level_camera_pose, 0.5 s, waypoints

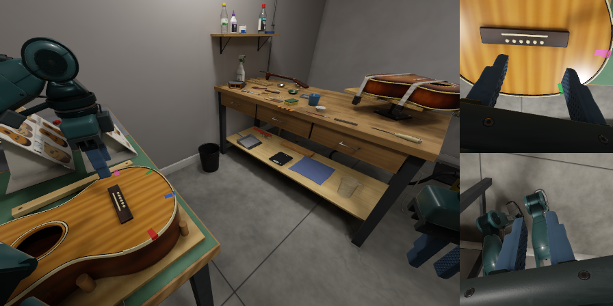R 302 286 130, 1 100 1, 88 0 -47, 22. L -283 242 317, 0 100 -1, -51 1 86, 60. Base. Camera 451, 0 56 83, 100 0 0
R576572283501600501588500453022 L429560329500600499449501586060 B500500500

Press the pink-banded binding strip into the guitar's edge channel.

done
